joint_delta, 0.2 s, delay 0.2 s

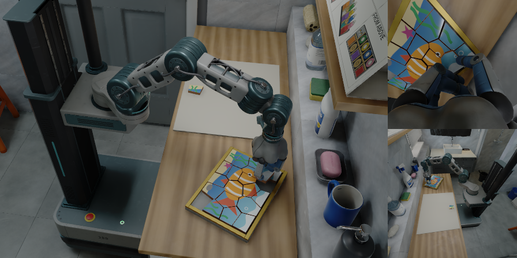R joints 45 -28 43 71 -4 66 10, 641 -245 69, 1 3 -100, 92 -40 0, 0, tips 0 22 127, 25 0 160, 0 -18 94, -25 0 159. Torso joints 513. Base. Camera 537 -1071 1047, -11 70 -71, 99 17 2

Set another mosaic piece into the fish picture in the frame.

R497527542429502523395500t500506494i486500494m500495499r513500494 B500500500
